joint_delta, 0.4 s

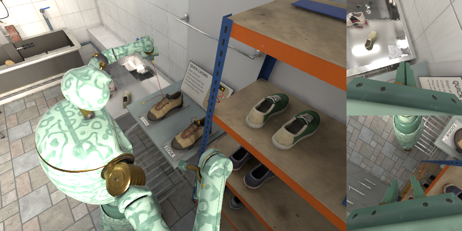R joints 124 96 -91 132 -126 151 -154, 236 -422 288, -12 12 -99, 71 71 0, 34. L joints 92 55 -75 78 88 -107 -62, 596 456 280, 37 44 -82, 87 -47 14, 2. Torso joints 337. Base. Camera 29 -574 974, 39 54 -74, 80 -60 -2

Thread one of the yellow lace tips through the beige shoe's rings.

R501499498500506496503500 L502502502496499501492498 B500500500
